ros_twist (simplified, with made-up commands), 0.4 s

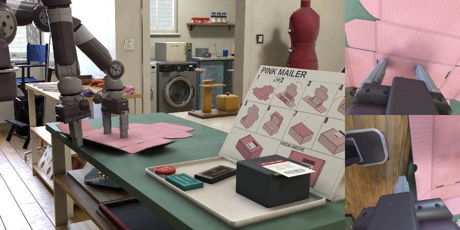R 343 -99 30, 12 1 -99, 99 6 12, 0. L 545 -17 15, 1 0 -100, 6 -100 0, 79. Base. Camera -349 -1264 357, 67 72 -18, 73 -68 0

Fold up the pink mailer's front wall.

right_twist: {linear: {x: 0.019, y: -0.041, z: -0.023}, angular: {x: 0.00, y: -0.05, z: 0.00}}
right_gripper: {position: 0.000}
left_twist: {linear: {x: 0.000, y: -0.001, z: 0.000}, angular: {x: 0.00, y: 0.00, z: 0.00}}
left_gripper: {position: 0.079}
cmd_vel: {linear: {x: 0.000, y: 0.000}, angular: {z: 0.000}}
